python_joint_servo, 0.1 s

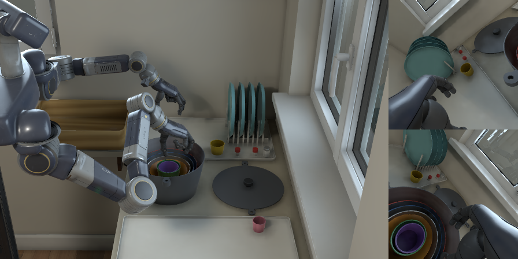R joints 6 60 -59 96 22 -101 53, 509 20 197, 2 -2 -100, 99 10 2, 54, tips 15 12 124, 24 81 125, 6 81 125, -10 40 66, -22 39 59. L joints 69 76 -82 87 73 -60 6, 559 350 166, 0 0 -100, -98 20 0, 68, tips 15 -5 125, 24 -88 125, 6 -88 125, -10 -40 66, -21 -39 60. Torso joints 586. Base. Camera 167 -1486 1206, 22 83 -51, 97 -26 1
right.servo_j([0.104, 1.039, -1.026, 1.672, 0.390, -1.763, 0.933])
right.gripper.move(0.054)
right.move_thumb(0.015, 0.012, 0.124)
right.move_index(0.024, 0.081, 0.125)
right.move_middle(0.006, 0.081, 0.125)
right.move_ring(-0.010, 0.040, 0.066)
right.move_little(-0.022, 0.039, 0.059)
left.servo_j([1.198, 1.335, -1.433, 1.514, 1.267, -1.042, 0.098])
left.gripper.move(0.068)
left.move_thumb(0.015, -0.005, 0.125)
left.move_index(0.024, -0.088, 0.125)
left.move_middle(0.006, -0.088, 0.125)
left.move_ring(-0.010, -0.040, 0.066)
left.move_little(-0.021, -0.039, 0.060)
torso.move(0.586)
base.move(0.000, 0.000, 0.000)

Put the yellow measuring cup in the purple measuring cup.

right.servo_j([0.256, 1.006, -1.016, 1.733, 0.430, -1.729, 0.821])
right.move_ring(-0.010, 0.040, 0.065)
right.move_little(-0.021, 0.039, 0.059)
left.servo_j([1.042, 1.315, -1.443, 1.358, 1.239, -0.975, 0.088])
left.move_middle(0.007, -0.088, 0.125)
left.move_ring(-0.010, -0.040, 0.065)
left.move_little(-0.021, -0.039, 0.059)
torso.move(0.585)
